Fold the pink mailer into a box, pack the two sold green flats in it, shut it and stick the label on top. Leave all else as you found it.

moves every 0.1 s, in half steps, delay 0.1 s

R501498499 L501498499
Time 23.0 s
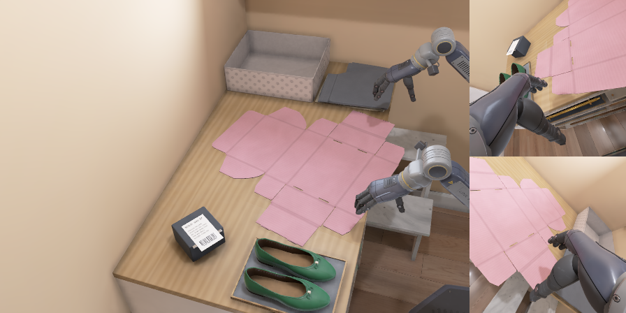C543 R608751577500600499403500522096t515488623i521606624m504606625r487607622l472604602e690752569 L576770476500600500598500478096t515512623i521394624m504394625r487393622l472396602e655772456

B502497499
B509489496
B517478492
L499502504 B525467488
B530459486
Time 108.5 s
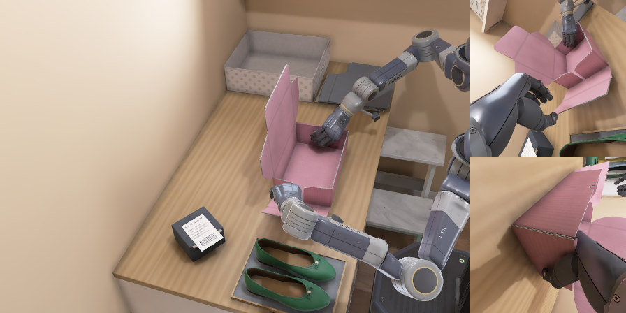C543 R547791576439571535466517407013t509532622i521559623m504561623r487563621l472565609e647735627 L508759470475590534490533406024t515471623i521433625m504431625r487433622l472431609e581751405

L495512487508494504500t501491498i500506499m500504499
L496514489509494501500t500498500i500501500m500502500
L495516487509496501500t501492498i500505499m500503499
L495520487510496503500t501486496i500509498m500505499
L496522489510496503500t500499500i500501500m499500500
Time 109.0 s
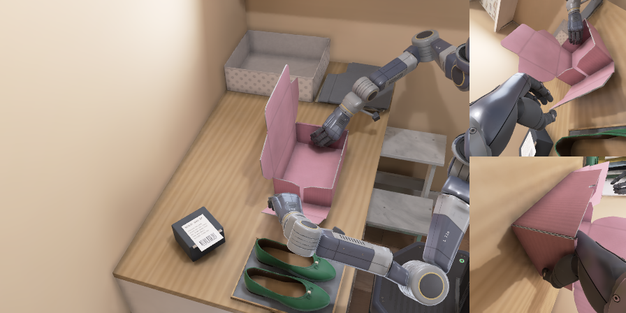C543 R547791576439571535466517407013t509532622i521559623m504561623r487563621l472565609e647735627 L507762467472587540493540409015t516467623i521438625m504435624r487435622l473433609e584755405

Rt501501499 L499526490510498503500t499507502i500495501
L499528490510500503500m500498501
L501532497509500501500
L505536509508500499500
Rt500502500 L509538518508500499500e513524512
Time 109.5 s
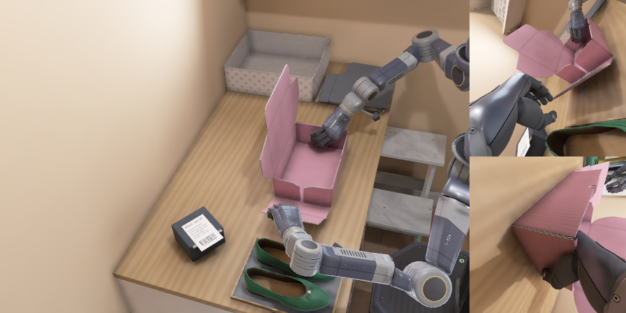C543 R547791576439571535466517407014t509531622i521559623m504561623r487563621l472565609e647735627 L506771466470582548494549413020t515470624i521435625m504435625r487435622l473433609e588763409

L507538521509500501500e514524514
L511532524511500500500e512524517
L514522535512504498500
L519500553513510495500i501498501
L523470566513516493500
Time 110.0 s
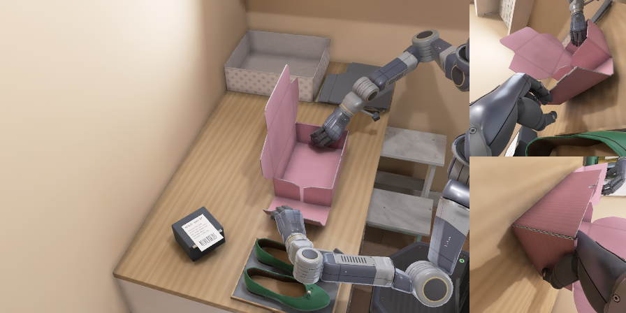C543 R547791576439571535467517407014t509532622i521559623m504561623r487563621l472565609e647735627 L508778473471577556493557418019t515471624i520437625m504435625r487435622l473433609e591768412

L525452576510520492500i501497501
L527450582507520491500t500501500i501497500m500499500r500499500l500499500e464486513
L528458586506520492500t500504500i501495500m500497500r500497500l500496500e463484515
L529468587502520493500t500502500i500499500m500498500r500499500l500498500e460484520
L528480586494520496500t500506500i500494500m500494500r500495500l500494500e457482522
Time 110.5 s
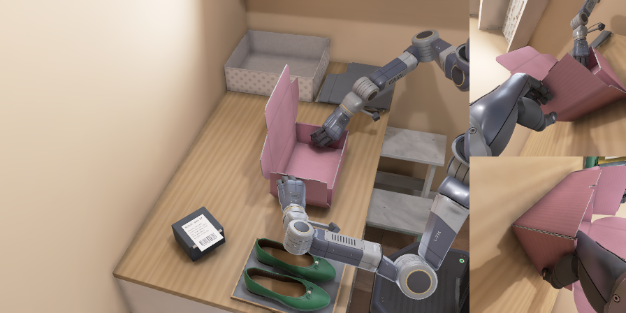C543 R547791576439571535466517407013t509532622i521559623m504561623r487563621l472565609e647735627 L515767494488574566484564425024t515473624i522433625m504434625r487433622l473431609e584767417

L527492582486520496500t500501500i499497500m500498500r500498500l500499500e453476523
L523504570480518498500t500507500i500491500m500493500r500493500l500493500e450468522
L514514552475518500500t500501500i500495500m500499500r500498500l500499500
L510524535473514503500t500508500i500489499m500493500r500493500l500493500
L509532525475506507500i500490500r500495500l500495500
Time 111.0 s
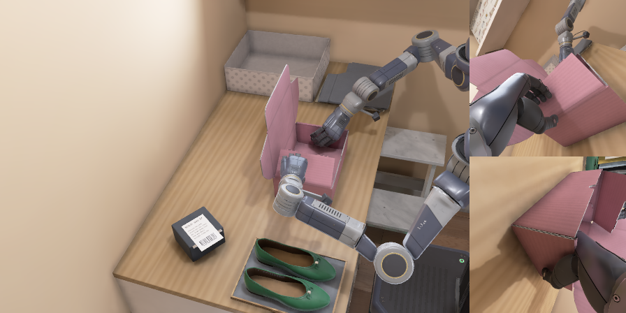C543 R547791576439571535466517407013t509532622i521559623m504561623r487563621l472565609e647735627 L521767512500585553471551419035t515478624i521427625m504428625r487427622l473426609e571759422

Rt499502499 L507528514481500507500i500490500
L504514505491500505500
hold
Rt500502500 Li500499501
Lt500502500i501498501m500498500r500498500l500498500
